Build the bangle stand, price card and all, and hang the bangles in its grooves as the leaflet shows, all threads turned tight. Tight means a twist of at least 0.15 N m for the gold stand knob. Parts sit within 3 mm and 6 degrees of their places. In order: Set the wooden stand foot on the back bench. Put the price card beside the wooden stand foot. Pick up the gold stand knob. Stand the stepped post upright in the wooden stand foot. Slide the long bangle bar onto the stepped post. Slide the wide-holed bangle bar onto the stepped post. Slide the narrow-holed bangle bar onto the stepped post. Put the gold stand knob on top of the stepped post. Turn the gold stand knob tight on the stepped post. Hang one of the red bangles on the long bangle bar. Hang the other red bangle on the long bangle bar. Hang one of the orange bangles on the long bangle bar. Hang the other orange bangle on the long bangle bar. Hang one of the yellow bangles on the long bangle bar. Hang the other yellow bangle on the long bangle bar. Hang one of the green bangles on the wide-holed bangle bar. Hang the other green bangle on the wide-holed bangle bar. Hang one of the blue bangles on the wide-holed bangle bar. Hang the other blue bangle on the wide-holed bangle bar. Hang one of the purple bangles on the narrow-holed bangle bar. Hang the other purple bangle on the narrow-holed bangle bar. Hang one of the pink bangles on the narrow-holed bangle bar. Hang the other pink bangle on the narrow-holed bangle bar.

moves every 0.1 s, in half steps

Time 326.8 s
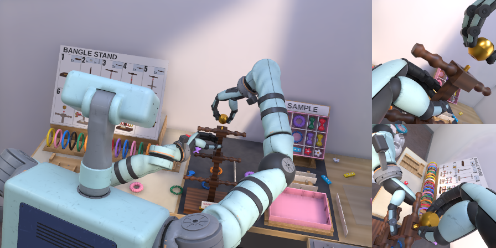C532 R546678547500600500412500548021t513523604i518556605m504556605e572670475 L545701547599511503502501400012t513474604i518450606m504450606e436730517

Lt500501500i500501500m500503500
Lt501485495i499510496m500505497
Lt503469485i499519490m500509494
Lt506460476i498525485m501513492
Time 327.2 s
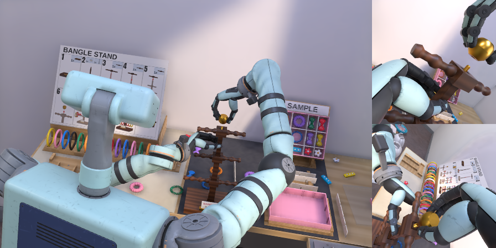C532 R546678547500600500412500548021t513523604i518556605m504556605e572670475 L545701547599510503502501400008t512472604i516452605m503452605e436730517

Lt506462477
L498498499i500526485m500514493
L498498499
R497496497500498500500
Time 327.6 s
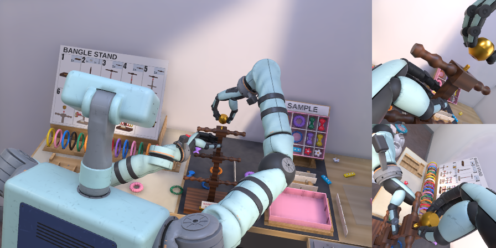C532 R546678547500600500412500548021t513523604i518556605m504556605e572670475 L545701547599510503502501400007t513472604i518453605m500452605e436730517

hold
hold
R497508497
R496516493500502500500
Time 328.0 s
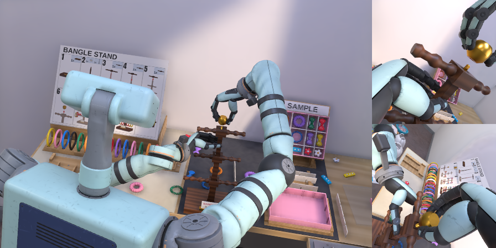C532 R546680547500600500412500548021t513523604i518556605m504556605e572670475 L545701547599510503502501400007t513472604i518453605m500452605e436730517

R499516494
R499512496
hold
R498500499
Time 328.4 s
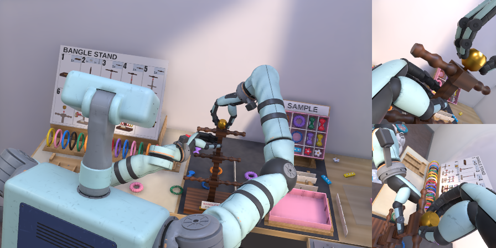C532 R546683547500600500412500548021t513523604i518556605m504556605e573673474 L545701547599510503502501400007t513472604i518453605m500452605e436730517

Rt500515495 Lt504463477m504514492
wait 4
R499496496
hold
hold
hold
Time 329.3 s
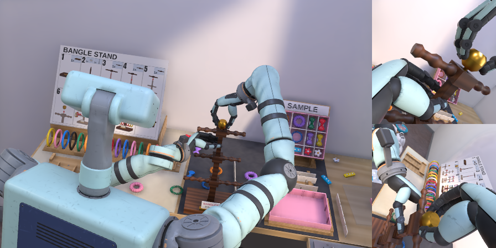C532 R546683546500600500412500548021t513523604i518556605m504557605e573673474 L545701547599510503502501400007t513472604i517453605m500452605e436730517

R498496499500548500500
R496496499500596500500
R498496499500612500500
R496496499500614500500e521478474 Lt503463478m504515492
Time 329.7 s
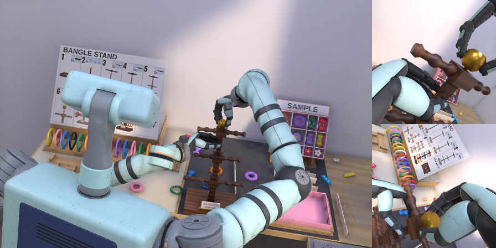C532 R546683546501600499463501593021t512523604i518556605m504557605e580672467 L545701547599510503502501400007t513472604i517452605m500452605e436730517

R494496501502614500500
R495496503502614501500t503515496m500494498
R497496503500614502500
R499498502500614500500
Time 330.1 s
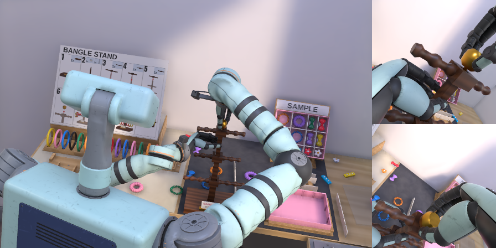C532 R545683547499600499547501588021t512523604i518556605m503556605e578661467 L545701547599510503502501400007t513471604i517452605m501452605e436730517

R499496502500614498500
R499496502500614498500
R498496500500614498500
R498496500500606498500t502512497i500493498m500497499e388434538
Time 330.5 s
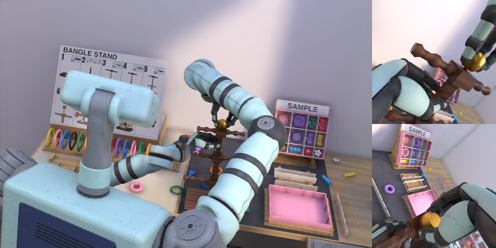C532 R546683548499600499598501522020t512522604i518555605m503556604e561644475 L545701547599510503503501400007t513471604i517452605m501452605e436730517

R498494500501566498500t501504500i500498500m500499500
R498492499502524500500t500499500i500501500m500501500
Rt500499500i500502500m500501500
Rt501499500i500502500m500502500 Lm503516491
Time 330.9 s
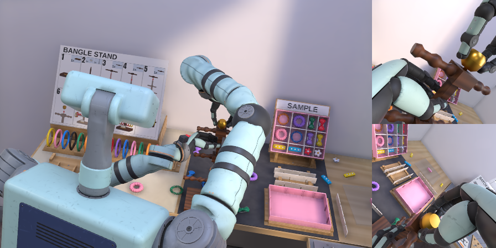C532 R546683548500600500600500502025t512520605i518557605m503558605e552639478 L545701547599510503502501400007t513472604i517452605m501452605e436730517

Rt501498500i500502500m500502500
Ri500502500m500502500
R498498499 Lt503463478m500514493
R500498498
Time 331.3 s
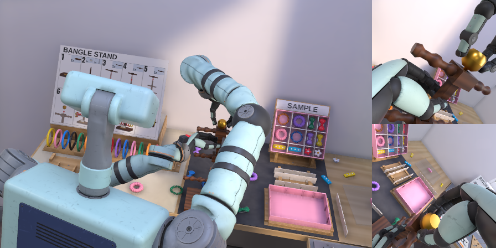C532 R546683548500600500600500502028t512518605i518559605m503560605e552639478 L545701547599510503502501400007t513472604i518452605m507452605e436730517

Rt500499500i500502500m500501500 Lm498513493
R499498496500492500500 Lm497512494
R499500496498452500500 Lm498513493
R501502496498408500500 Lm501515491
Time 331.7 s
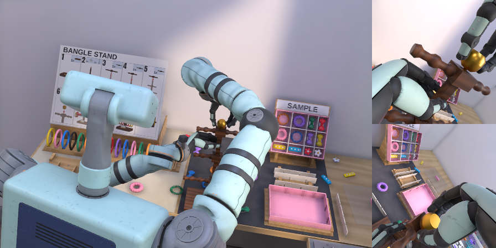C532 R545683548500600499596501528030t512518605i518561605m503560605e556640476 L544701547599510502502501400007t512471604i517452605m502452605e436730517

R503500495500390502500
R503496495502386501500m500501500
R501496496502386501500 Lm500514492
R499498496500386502500
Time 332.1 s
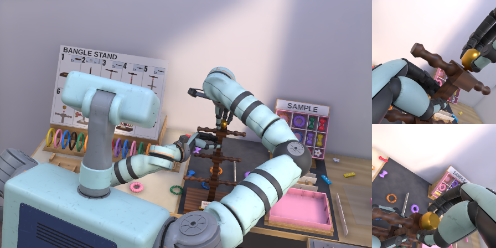C532 R546683547500600499541501591031t512518605i518561605m503561605e576654467 L545701547599511503502501400007t512472604i518452605m506452605e436730517

R498498499500386500500 Lm499513493
R498498499500386502500
R500498498500386502500
R500498498500386502500
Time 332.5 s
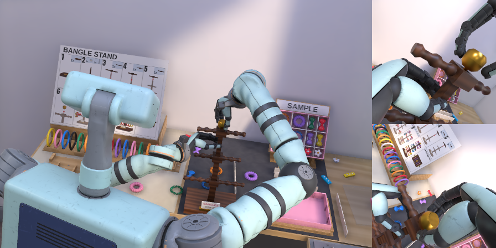C532 R546683547501600499457501590031t512518605i518561605m503561605e582667464 L545701547599511503502501400007t513472604i518452605m506452605e436730517

R500498498500386502500
R498498500500394502500
R496498499500434502500
R496498499500476500500
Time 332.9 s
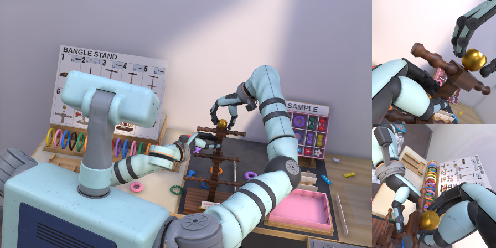C532 R546683547499600500412499548031t512518605i518561605m503561605e575670472 L545701547599510503502501400007t513472604i518452605m507452605e436730517

R497496497
hold
Rt500503500i500498500m500498500 Lt504463478
Rt500505500i500496500m500496500
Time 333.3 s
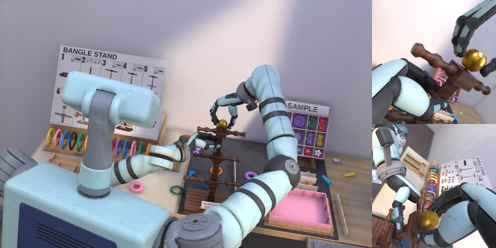C532 R546683547500600500412500548029t512519605i518560605m503560605e574670473 L545701547599511503502501400007t513472604i518452605m507452605e436730517

Rt500505500m500496500
Rt500505500i500496500m500496500
Rt500499500i500501500m500496500
Rt500499500m500496500
R498498499t500504499i500498500m501500500
Rt501511497i500494499m500499499
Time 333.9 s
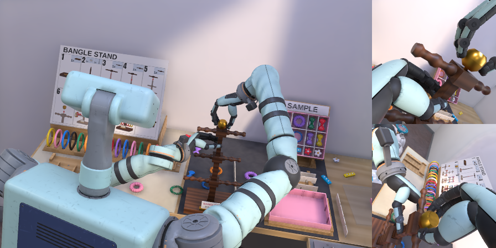C532 R546683547500600500412500548024t512521605i518558605m503556605e574670473 L545701547599511503502501400007t513472604i518452605m507452605e436730517

R498498499500508500500t501512497i500493499
R498498499500550500500t501509498i499495499m500498499
R498496499500592498500t501510498i499494498 Lt505463478m498514493
R499496496500608500500t502511497i499493498m500497499
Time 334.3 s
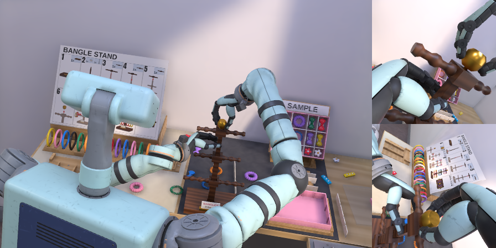C532 R546683547501600499435501576021t512523604i518557605m503556605e580670467 L545701547599511503502501400007t513471604i518452605m507452605e436730517

R498496499500612502500t502513497i499492498
R496496501500614500500t502515496i499491498m500497499
R494496501500614500500t502517495m501496499
R496496501502614500500 Lm496515492
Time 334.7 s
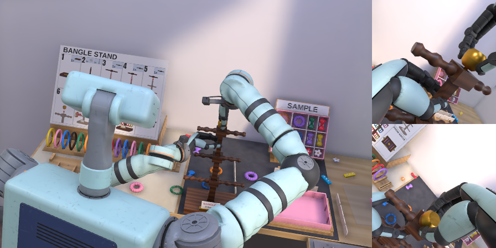C532 R546683547500600499516501599020t512523604i517556605m503555604e581659464 L545702547599511503503501400007t514471604i518452605m508452605e436730517

R498496500500614500500
R498496500500614498500i500491497
R498498500500614498500
R498498500500614498500
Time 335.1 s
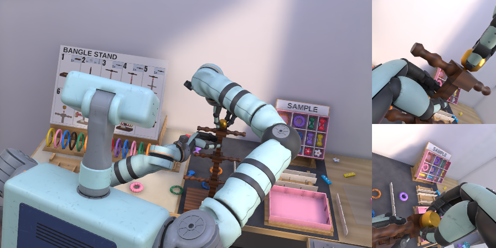C532 R546683547499600500586501551020t511523604i518555605m504555605e566644471 L545701547599510503503501400007t513471604i518452605m504451605e436730517

R500496500500608498500t503512497i499494499m500497499
R500494498500566498500t502504499i500498500m500499500
R498494499500522498500t501500500i500501500m500501500
Rt500499500i500501500m500501500
